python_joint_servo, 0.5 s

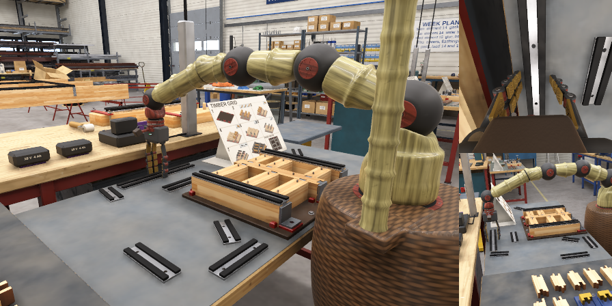R joints -16 67 12 33 0 68 93, 836 234 23, -1 1 -100, -97 -23 0, 63. Torso joints 204. Base. Camera -300 708 436, 78 -56 -27, -58 -81 0
arm.servo_j([-0.279, 1.174, 0.202, 0.579, 0.009, 1.184, 1.615])
arm.gripper.move(0.063)
torso.move(0.204)
base.move(0.000, 0.000, 0.000)

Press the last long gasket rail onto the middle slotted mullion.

arm.servo_j([-0.279, 1.180, 0.197, 0.573, 0.008, 1.189, 1.615])
arm.gripper.move(0.033)
